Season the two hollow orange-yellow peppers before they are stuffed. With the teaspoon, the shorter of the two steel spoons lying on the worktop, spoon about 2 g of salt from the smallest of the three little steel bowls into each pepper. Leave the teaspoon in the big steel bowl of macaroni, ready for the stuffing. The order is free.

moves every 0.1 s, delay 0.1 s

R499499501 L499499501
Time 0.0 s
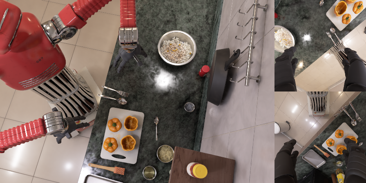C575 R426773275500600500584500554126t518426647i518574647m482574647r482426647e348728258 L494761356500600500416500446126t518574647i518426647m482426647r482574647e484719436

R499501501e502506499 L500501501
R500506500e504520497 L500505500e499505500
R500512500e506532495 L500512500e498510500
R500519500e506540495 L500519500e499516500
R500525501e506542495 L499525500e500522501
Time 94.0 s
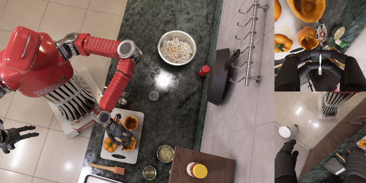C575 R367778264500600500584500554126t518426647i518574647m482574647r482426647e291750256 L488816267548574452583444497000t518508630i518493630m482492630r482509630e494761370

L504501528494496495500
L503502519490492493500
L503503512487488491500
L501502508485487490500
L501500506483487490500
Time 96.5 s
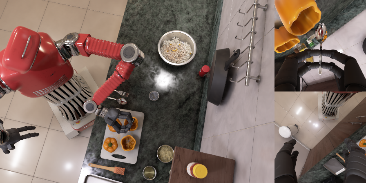C575 R367779264500600500584500554126t518426647i518574647m482574647r482426647e291750256 L495809285584530454554439558000t518508630i518493630m482492630r482509630e497767371

L516481528518516508500
L520487535519518509500
L523496539519518509500
L525502542519517509500e499523570
L526505545520516510500e495525562
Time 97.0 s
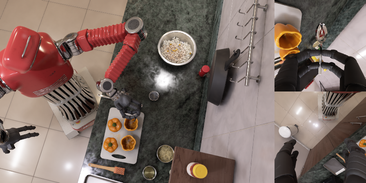C575 R367779264500600500584500554126t518426647i518574647m482574647r482426647e291750256 L505805302562558447575436517000t518508630i518493630m482492630r482509630e500773409

L526506546521516510500
L527507547521515510500
L528507547522514510500
L527508548523514511500
L527508547523512511500
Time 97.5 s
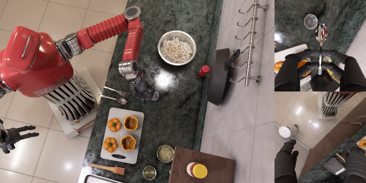C575 R367778264500600500584500554126t518426647i518574647m482574647r482426647e291750256 L518810326535585461585453475000t518509630i518493630m482492630r482509630e497784428

L527508548523511510500
L528508550523510510500
L528507549520508508500
L529506550517507506500
L528505549513505504500
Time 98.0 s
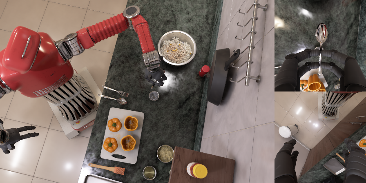C575 R367779264500600500584500554126t518426647i518574647m482574647r482426647e291750256 L531815352515598488584481449000t518509630i518493630m482492630r482509630e496787431

L528504550510504503500
L528504551507504501500
L528504551506504501500t500497498
L528503550505504501500
L528502550505504501500
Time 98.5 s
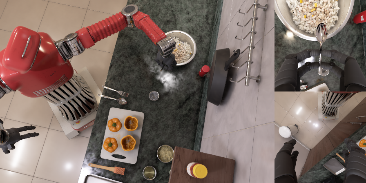C575 R367778264500600500584500554126t518426647i518574647m482574647r482426647e291750256 L545818378510600499580491441000t518508630i518493630m482492630r482509630e493793437

L528503549505503500500
L525503544505503500500
Re499500500 L521502540505503500500e499506502
L515500528504502500500
L511499518
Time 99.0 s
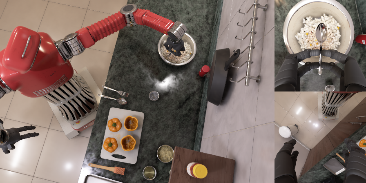C575 R367778264500600500584500554126t518426647i518574647m482574647r482426647e291750256 L557819399508600504577496436000t518508630i518493630m482491630r482509630e492796439

hold
L501499503
hold
hold
L500502500
L500506500
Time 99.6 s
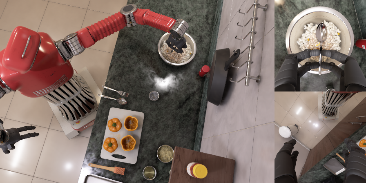C575 R367778264500600500584500554126t518426647i518574647m482574647r482426647e291750256 L558820402509599506577497436000t518508630i518493630m482491630r482509630e492796439

L499512500500501500500
L499518500500501499500
L499524500
L500527500499500499500
L500526500
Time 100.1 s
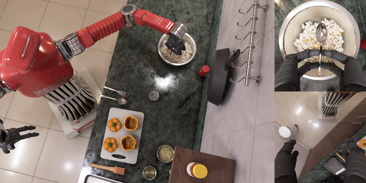C575 R367778264500600500584500554126t518426647i518574647m482574647r482426647e291750256 L558829401509599506576497435000t518508630i518493630m482491630r482509630e490800442

L499523500
L499517500e497509503
L500512501
L500506501499500499500
L499504501
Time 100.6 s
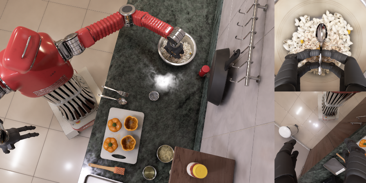C575 R367779264500600500584500554126t518426647i518574647m482574647r482426647e291750256 L558839401510599505576496436000t518508630i518493630m482491630r482509630e488804444

hold
hold
L500499500
hold
hold
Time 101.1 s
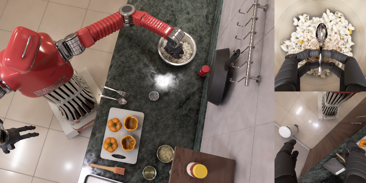C575 R367778264500600500584500554126t518426647i518574647m482574647r482426647e291750256 L558840401511599505576495436000t518508630i518493630m482491630r482509630e488804444

hold
Lt500499499i500501500m500501500r500498498
Lt500501500i500499500m500500501r500501500
Lm500499500
Lt500501500r500501500
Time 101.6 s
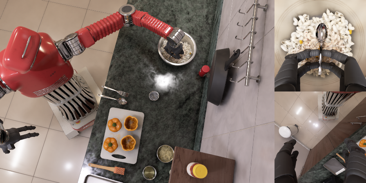C575 R367778264500600500584500554126t518426647i518574647m482574647r482426647e291750256 L558840401511599505576495436000t518509630i518493630m482491631r482509631e488804444

Lt500501500i500498500m500498500r500501500
Lt500503500i500497500m500497500r500502500
Lt500506500i500493500m500494500r500506500
Lt500508500i500491500m500493500r500508500
Lm500494500r500506500
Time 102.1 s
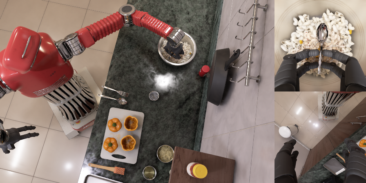C575 R367778264500600500584500554126t518426647i518574647m482574647r482426647e291750256 L558840401511599505576495436010t518514630i518488630m482487631r482513631e488804444

hold
hold
hold
hold
hold
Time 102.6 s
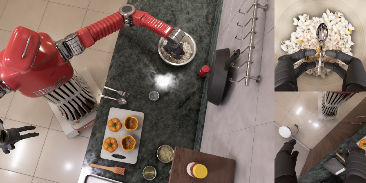C575 R367778264500600500584500554126t518426647i518574647m482574647r482426647e291750256 L558840401511599504576495436020t518518630i518482630m482482631r482518631e488804444

hold
hold
L500488501
L500476501
L500462500
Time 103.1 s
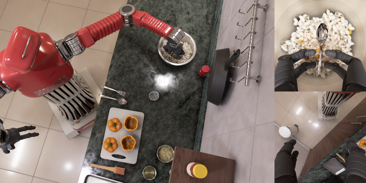C575 R367778264500600500584500554126t518426647i518574647m482574647r482426647e291750256 L558837401511599504576495436020t518518630i518482630m482482631r482518631e489803443

L499456500
L499459500
L500468500
L500482501
hold
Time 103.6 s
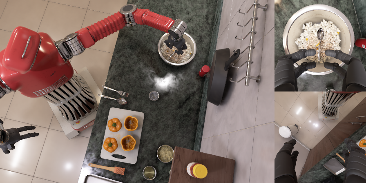C575 R366778264500600500584500554126t518426647i518574647m482574647r482426647e291750256 L558819401511599504576495436020t518518630i518482630m482482631r482518631e491797440

hold
hold
hold
hold
hold
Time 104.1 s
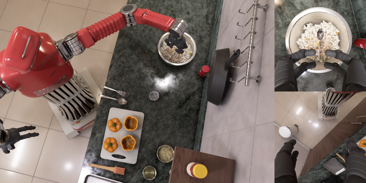C575 R367778264500600500584500554126t518426647i518574647m482574647r482426647e291750256 L558819401511599504576495436020t518518630i518482630m482482631r482518631e491797440

hold
hold
hold
hold
hold
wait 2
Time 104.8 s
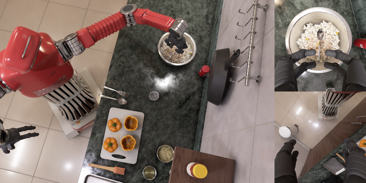C575 R367778264500600500584500554126t518426647i518574647m482574647r482426647e291750256 L558819401511599505576495436020t518518630i518482630m482482631r482518631e491797440

hold
Lt500505505i500495505m500494505r500506505
Lt500518514i500479515m500479515r500522515
Lt500538517i500458517m500458517r500542517
Lt500545511i500453510m500453510r500546510
Li500469502m500469502r500531502
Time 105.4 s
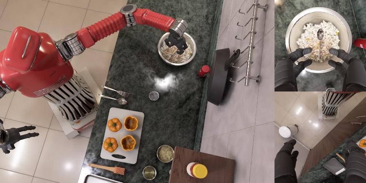C575 R367778264500600500584500554126t518426647i518574647m482574647r482426647e291750256 L558819401511599504576495436078t518546647i518452648m482452648r482548648e491797440

Lt500520498i500482498m500482498r500518498
hold
Lt500504499
hold
hold
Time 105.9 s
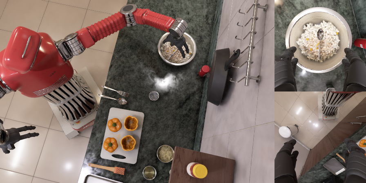C575 R367778264500600500584500554126t518426647i518574647m482574647r482426647e291750256 L558819401511599504576495436126t518574647i518426647m482426647r482574647e491797440

hold
L497498495501503500500t500497500i500502500m500502500r500498500
L494496489502507498500t500494500i500506500m500506500r500494500
L490493478504513496500t500491500i500509500m500509500r500491500
L486492469505518494500t500490500i500510500m500510500r500490500
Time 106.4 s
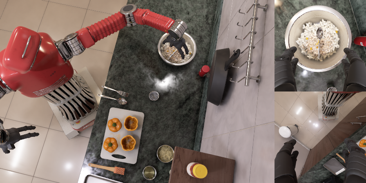C575 R367778264500600500584500554126t518426647i518574647m482574647r482426647e291750256 L557818398513599506572495431123t518569647i518430647m482430647r482570647e492796439

L481491460507523493500t500491500i500510500m500510500r500490500
L479492455507526491500t500493500i500510500m500510500r500490500
L477494452506528490500t500495500i500511500m500510500r500490500
L477497453505528490500t500495500i500509500m500510500r500491500
L477501452504528489500t500494500i500504500m500503500r500497500
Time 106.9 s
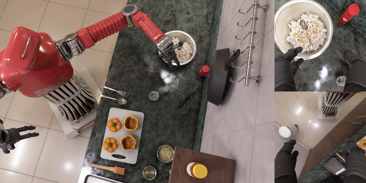C575 R367778264500600500584500554126t518426647i518574647m482574647r482426647e291750256 L547815376531595508535497406094t518557647i518447647m482446647r482554647e493793436

L478506454502527489500t500493500i500503500m500503500r500497500
L477510453501529488500t500501500i500505500m500503500r500496500
L478513454500528489500t500499500i500510500m500509500r500491500
L478517454499528488500t500501500i500501500m500500499r500499500
L479520455498527489500t500498500m500499500r500501500
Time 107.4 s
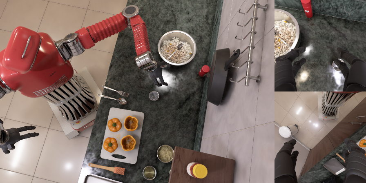C575 R367778264500600500584500554126t518426647i518574647m482574647r482426647e291750256 L537819351550586491485499401081t518552647i518455647m482454647r482546647e495792433

L482519462497524490500t500497500i500495500
L485517467497521492500m500499500
L489512478497514494500
L493507486498509497500
L497502494
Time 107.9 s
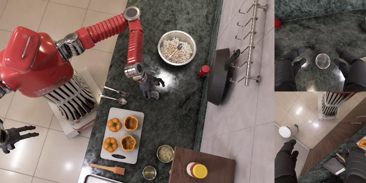C575 R367779264500600500584500554126t518426647i518574647m482574647r482426647e291750256 L529828333556577470452501412082t518549647i518451647m482451647r482548647e495793433

hold
L500499501
hold
hold
L500502500500500499500
L500507500
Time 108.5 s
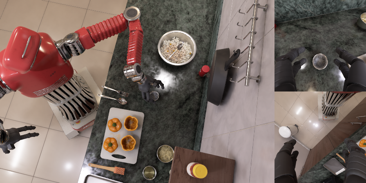C575 R367778264500600500584500554126t518426647i518574647m482574647r482426647e291750256 L529829332556577468450501414082t518549647i518451647m482451647r482548647e495793433

L500514501
L501519501499500500500
L501523501
L500523501
L500517501
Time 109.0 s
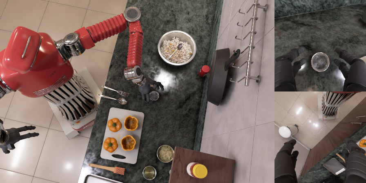C575 R367778264500600500584500554126t518426647i518574647m482574647r482426647e291750256 L529839332556577468450500414082t518549647i518451647m482451647r482548647e495795433

L500510500
hold
L499501500
hold
L500499501
Lt500498500i500501500m500501500r500499500
Lt500494500i500505500m500505500r500496500
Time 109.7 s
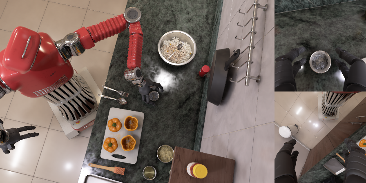C575 R367778264500600500584500554126t518426647i518574647m482574647r482426647e291750256 L529842332556576468450500414082t518549647i518451647m482451647r482548647e495795433

Lt500491500i500508500m500508500r500492500
Lt500490500i500510500m500510500r500490500
Lt500492500i500511500m500511500r500489500
Li500510500m500505500r500495500
Lt500495500i500505500m500505500r500495500
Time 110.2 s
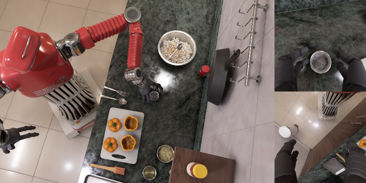C575 R367778264500600500584500554126t518426647i518574647m482574647r482426647e291750256 L529842332556576468450500414058t518537647i518463647m482463647r482537647e495795433

Lt500497499i500503499m500504499r500496499
Lt500489498i500514497m500516497r500484497
Lt500498499i500503499m500503499r500497499
Lt500493499i500510498m500512498r500488498
Lt500504501i500494501m500502500r500498500
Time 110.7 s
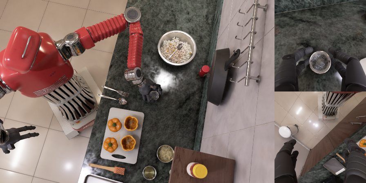C575 R367778264500600500584500554126t518426647i518574647m482574647r482426647e291750256 L529842332556576468450500414040t518529646i518473645m482466646r482534647e495795433

hold
hold
L501496500i500497501m500503500r500497500
L503493499m500504500r500496500
L507489498
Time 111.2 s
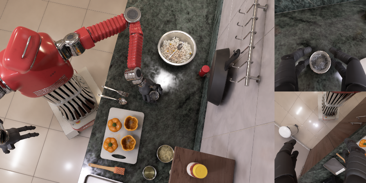C575 R367778264500600500584500554126t518426647i518574647m482574647r482426647e291750256 L530842332556576468450500414048t518532647i518468646m482466647r482535647e495795433

L511487496m500505500r500495499
L517486494
L523488492500499500500m500505499r500494499
L530493490m500506499
L534497489500498500500r500494499
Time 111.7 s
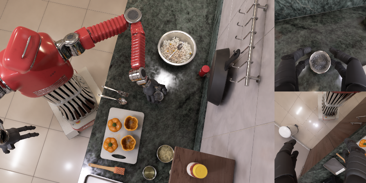C575 R367778264500600500584500554126t518426647i518574647m482574647r482426647e291750256 L538837329556577468450500413048t518532647i518468647m482466647r482534647e497792429

L536499489m500507499
L536499489500498499500
L536499489500498499500r500493499e505491479
L536499489499497500500m500508498e506490478
L537498488
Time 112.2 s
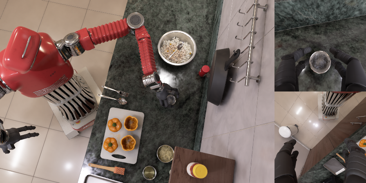C575 R367778264500600500584500554126t518426647i518574647m482574647r482426647e291750256 L557837323557577470453500412048t518532647i518468647m482466647r482534647e500788418

L536500489500498499500m500508498r500492498
L535500489500498499500
L532501490m500508498
L527503492500498500500
L521506494m500509499r500491499
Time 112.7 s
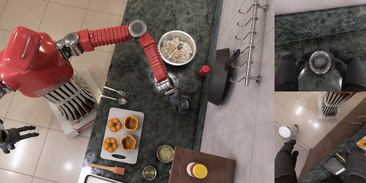C575 R367779264500600500584500554126t518426647i518574647m482574647r482426647e291750256 L576838317558577472456500410048t518532647i518468647m482466646r482534646e503786405

L513508496
L508507498m500510499
L505505499
L502503500r500490499
hold
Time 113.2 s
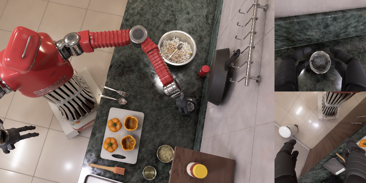C575 R367778264500600500584500554126t518426647i518574647m482574647r482426647e291750256 L581842315558577473457500410048t518532647i518468647m482467647r482534647e503787401

Lm500510498r500489498
hold
Lm500511498
Lr500489498
Lt500501500i500499500m500510498r500490498
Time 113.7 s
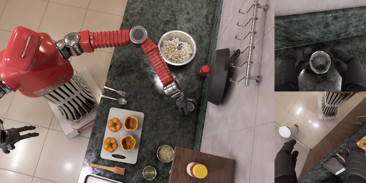C575 R367779264500600500584500554126t518426647i518574647m482574647r482426647e291750256 L581842316558577473457500410048t518532647i518468647m482467647r482534647e504787401

Lt500505500i500495500m500506499r500494499
Lt500508500i500492500m500502499r500498499
Lt500510500i500489500m500497499r500503499
Lt500508500i500491500m500494499r500506499
Lt500505500m500492500r500507500
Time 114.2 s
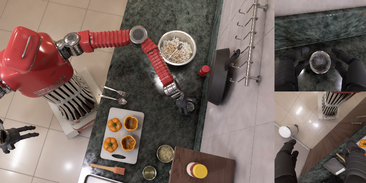C575 R367779264500600500584500554126t518426647i518574647m482574647r482426647e291750256 L581842316558577473457500410066t518541647i518459647m482465646r482535646e503787401

Lm500492500r500508500
L500499500m500494501
Lr500504500
hold
hold
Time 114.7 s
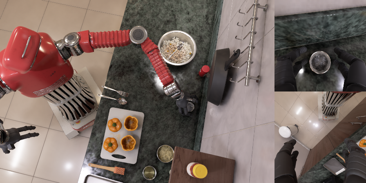C575 R367779264500600500584500554126t518426647i518574647m482574647r482426647e291750256 L581842315558577473457500410073t518544647i518455647m482455647r482544646e504787401

hold
hold
hold
hold
hold
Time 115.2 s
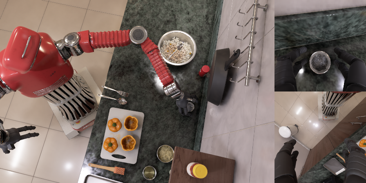C575 R367779264500600500584500554126t518426647i518574647m482574647r482426647e291750256 L581842315558577473457500410073t518545647i518455647m482455647r482545646e504787401

hold
hold
L498494502
L495490503
L491482505
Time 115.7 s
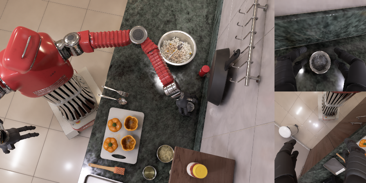C575 R367779264500600500584500554126t518426647i518574647m482574647r482426647e291750256 L581841316558577473457500410073t518545647i518455647m482455647r482545646e503787402

L486475507
L479469511
L472466514
L466464517e493494530
L463465518
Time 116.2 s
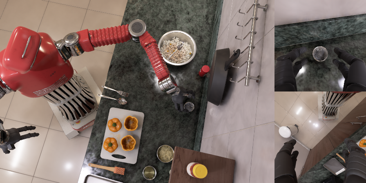C575 R367779264500600500584500554126t518426647i518574647m482574647r482426647e291750256 L571828321558576472457500410073t518545647i518455647m482455647r482545646e501785413

L464468518
L468472516
L476479512
L484486507
L493493503
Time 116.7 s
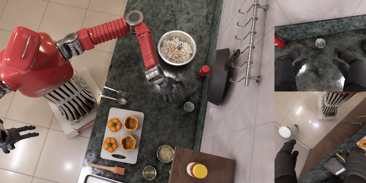C575 R366778264500600500584500554126t518426647i518574647m482574647r482426647e291750256 L555814328558576472457500410073t518545647i518455647m482455647r482545646e499785422

L498497501500500500500
hold
hold
hold
hold
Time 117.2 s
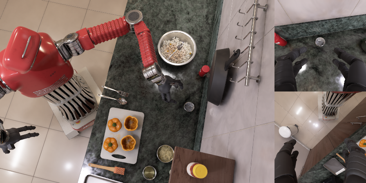C575 R367778264500600500584500554126t518426647i518574647m482574647r482426647e291750256 L554813328558576472457500410073t518545647i518455647m482455647r482545646e499785422

hold
hold
hold
hold
hold
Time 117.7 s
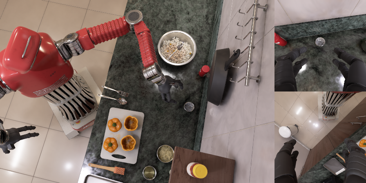C575 R367778264500600500584500554126t518426647i518574647m482574647r482426647e291750256 L554813328558576472457500410073t518545647i518455647m482455647r482545646e499785422

done
